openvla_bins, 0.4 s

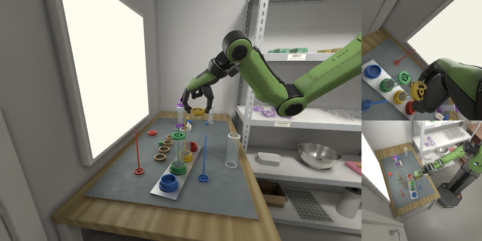R 59 -39 565, 8 81 58, -96 -8 25, 45, tips 15 17 124, 24 76 125, 6 77 125, -10 43 56. Base. Camera 412, 0 -95 -32

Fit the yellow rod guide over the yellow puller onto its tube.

100 119 189 126 168 141 79 128 128 128 128 128 128 128 128 128 128 128 128 128 128 128
